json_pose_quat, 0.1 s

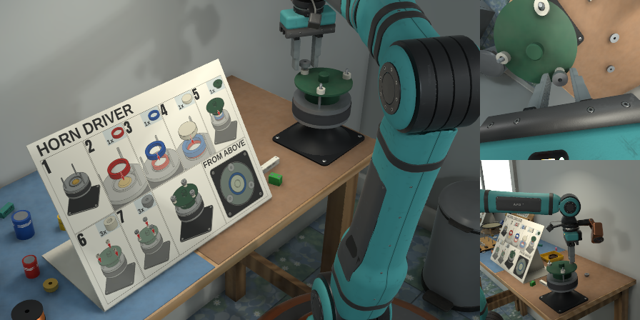R 425 -179 180, -1 0 -100, 36 93 0, 34. Base. Camera -501 712 818, 65 -50 -58, -61 -79 0
{"arm": {"position": [0.425, -0.179, 0.180], "rotation": [0.003, -0.181, -0.983, 0.000], "gripper": 0.034}, "base": [0.000, 0.000, 0.000]}

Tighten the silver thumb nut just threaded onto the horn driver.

{"arm": {"rotation": [0.004, 0.158, -0.987, 0.001]}}
